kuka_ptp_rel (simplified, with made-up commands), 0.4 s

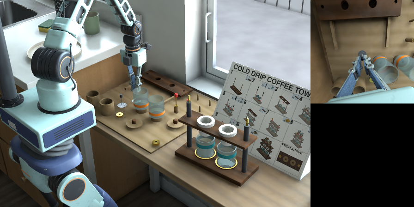R joints -21 46 -4 105 6 30 1, 491 148 820, 0 0 -100, 21 -98 0, 10. Torso joints 384. Base. Camera -690 -1292 1881, 57 63 -53, 73 -69 -4

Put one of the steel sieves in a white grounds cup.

PTP_REL {A1 0.15, A2 -8.86, A3 -0.82, A4 1.57, A5 -1.00, A6 7.28, A7 0.01}
GRIP(0.1)
